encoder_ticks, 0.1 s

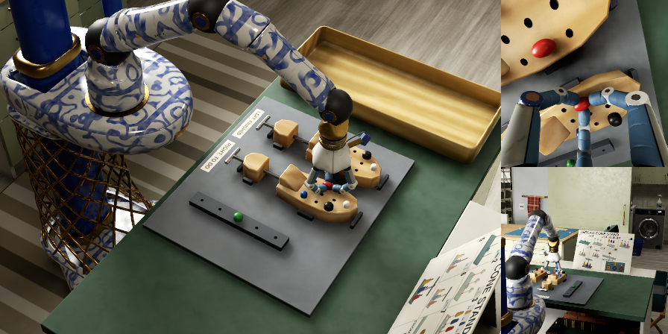R joints -4 50 2 73 -2 54 65, 640 57 48, 4 0 -100, 53 -85 2, 16, tips 0 -17 133, 14 8 133, -14 8 133. Torso joints 535. Base. Camera 1097 -1032 1357, -36 58 -73, 84 54 1
1998,2621,2070,2882,2028,2662,2785,16,0,-17,133,14,8,133,-14,8,133,535,0,0,2048

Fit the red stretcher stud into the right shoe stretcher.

1998,2621,2070,2882,2028,2661,2785,17,0,-18,133,15,8,133,-15,8,133,535,0,0,2048
